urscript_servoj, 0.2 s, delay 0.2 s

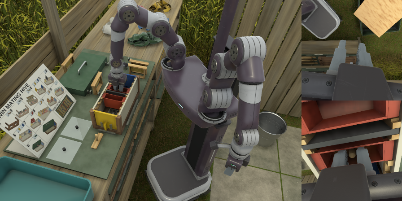R joints 16 34 16 122 1 8 -67, 353 -273 140, 0 0 -100, 76 -65 0, 22. L joints 72 -1 25 126 -1 30 58, 139 438 270, -1 1 -100, 78 63 0, 24. Torso joints 875. Base. Camera 639 719 1151, -31 -61 -73, -91 42 3
servoj([0.2849, 0.5935, 0.2709, 2.1370, 0.0252, 0.1400, -1.1731]) # right
rq_move(196) # right
servoj([1.2606, -0.0203, 0.4325, 2.1977, -0.0155, 0.5256, 1.0038]) # left
rq_move(190) # left
set_torso([0.875])
set_base([0.000, 0.000, 0.0000])

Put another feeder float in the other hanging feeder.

servoj([0.2723, 0.4888, 0.2228, 2.1741, 0.0126, 0.2546, -1.1212]) # right
